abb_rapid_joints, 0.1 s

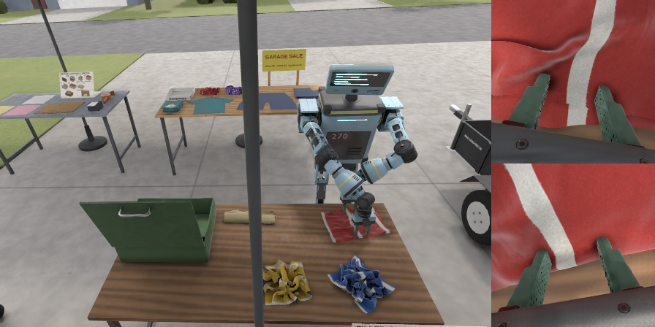R joints 87 -9 -120 37 -83 56 44, 575 4 15, 16 2 -99, -10 100 0, 50. L joints 94 1 -123 90 -113 59 105, 407 -18 16, 22 2 -97, 7 -100 0, 50. Torso joints 504. Base. Camera 1730 -520 1265, -83 -6 -56, -4 100 -5
T_ROB_R: MoveAbsJ [87.3,-8.7,-119.9,36.9,-82.6,55.8,43.6], vmax, fine, tool0;
T_ROB_R: g_MoveTo 50.4;
T_ROB_L: MoveAbsJ [94.2,1.2,-123.4,89.9,-112.9,59.4,105.2], vmax, fine, tool0;
T_ROB_L: g_MoveTo 49.9;
Set_torso [503.6];
Set_base [0.0,0.0,0.0];

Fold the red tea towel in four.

T_ROB_R: MoveAbsJ [87.1,-8.8,-120.0,36.4,-82.7,55.6,43.5], vmax, fine, tool0;
T_ROB_R: g_MoveTo 48.2;
T_ROB_L: MoveAbsJ [94.1,1.2,-123.5,89.7,-113.1,59.3,105.1], vmax, fine, tool0;
T_ROB_L: g_MoveTo 46.9;
